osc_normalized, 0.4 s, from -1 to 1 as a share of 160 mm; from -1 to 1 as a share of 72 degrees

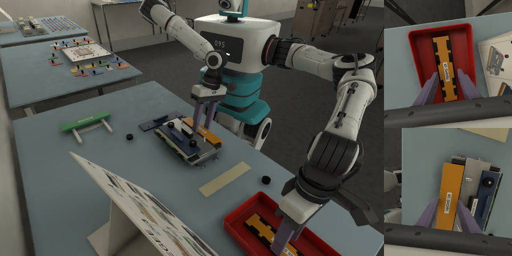R 359 80 901, 22 -5 -97, 95 -21 23, 49. L 577 499 894, 10 -2 -99, 97 -23 11, 52. Base. Camera 915 506 1404, -62 -52 -59, -65 76 0

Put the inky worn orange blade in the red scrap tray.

[0.000, 0.000, 0.000, 0.000, 0.000, 0.000, 0.32, -0.191, -0.424, 0.242, -0.025, 0.028, 0.349, 0.18, 0.000, 0.000, 0.000]
